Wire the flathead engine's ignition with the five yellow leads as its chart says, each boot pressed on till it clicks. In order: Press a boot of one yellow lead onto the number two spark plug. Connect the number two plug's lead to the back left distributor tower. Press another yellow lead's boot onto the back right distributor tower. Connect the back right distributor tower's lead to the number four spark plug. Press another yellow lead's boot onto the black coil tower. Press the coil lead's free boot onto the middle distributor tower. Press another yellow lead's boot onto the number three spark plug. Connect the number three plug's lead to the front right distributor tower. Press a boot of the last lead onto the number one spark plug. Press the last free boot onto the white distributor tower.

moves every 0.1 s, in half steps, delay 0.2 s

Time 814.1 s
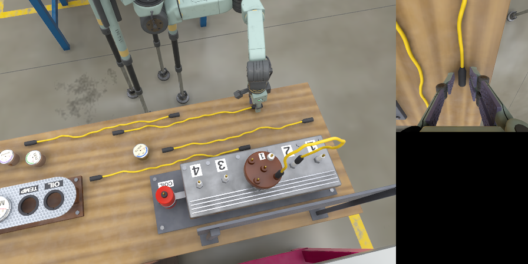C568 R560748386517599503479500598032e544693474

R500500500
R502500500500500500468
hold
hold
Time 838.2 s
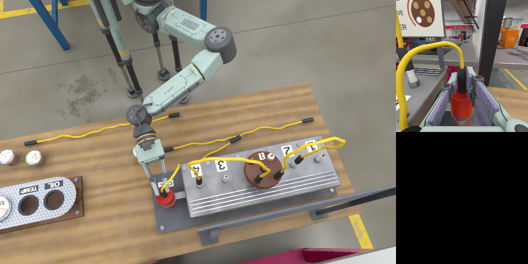C568 R473712294533513407406500466017e520685408

R500502500508500502511
R500500500
hold
hold
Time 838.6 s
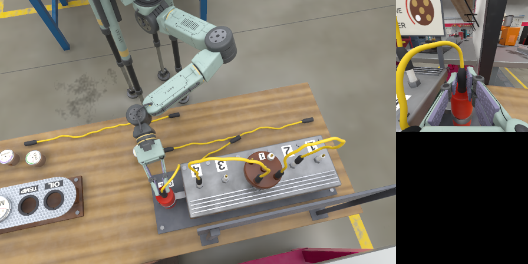C568 R473712294533516407406500466020e520685408

hold
hold
R491496524
R482492553504500498500e509476520
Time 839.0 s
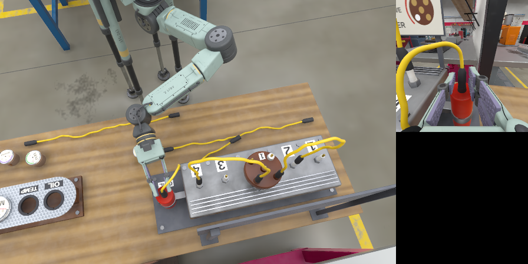C568 R473712294533516407406500466028e520684408

R477486585520502489500e507448534
R478484607541504476504e512454541
R483488623557508466500e526486541
R497494632566512463500e534504543
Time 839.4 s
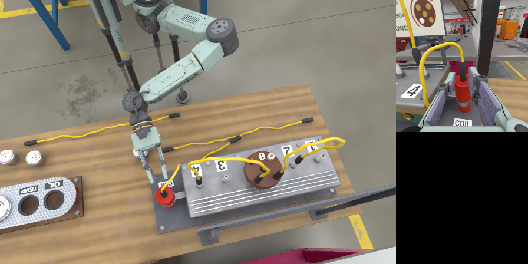C568 R469710306533523409406508468028e521679412

R521498635570518463500e540512554
R543504628571522467500e541496572
R574514609571528471500e544492592
R598520590569532473500e542496600
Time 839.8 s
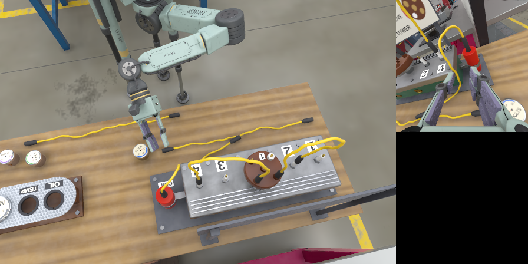C568 R470709333534553423410542490032e528678422

R617528565569536477500e538510592
R624532545569538483500e527516567
R633538531569542487500e520520547
R631542523566544491500e511514526
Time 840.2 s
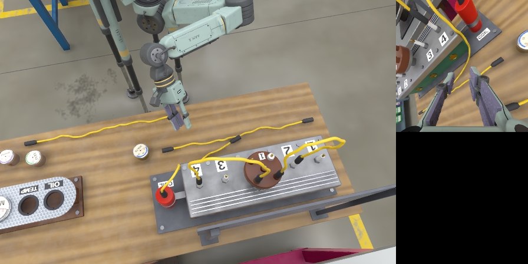C568 R491713350531579448422553534032e537678441

R630550513564548497500e502506504
R622556503562550501500
R607564488558548504500
R583568477548542506500
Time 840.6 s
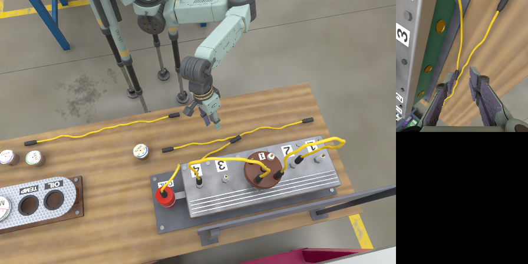C568 R518722354523595480443529577032e540681448

R555560472532530505500
R533548473518516503500
R513526483
R504510490500502498500
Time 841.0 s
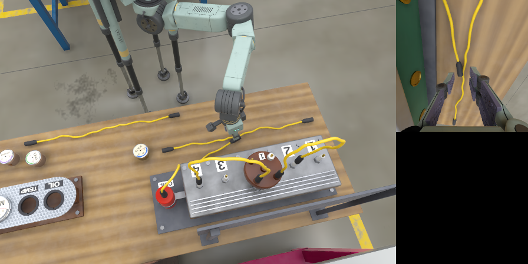C568 R533734350516599504464502593032e538686437

R500500498
hold
hold
hold
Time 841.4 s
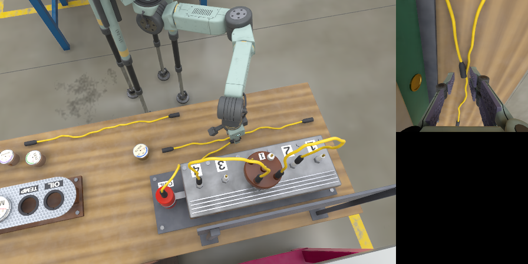C568 R534737348516599506466500594032e537688433

R504514502498496504500
R508528504496490510500
R510540506495488514500
R508540506495488514500
R504536504496492508500
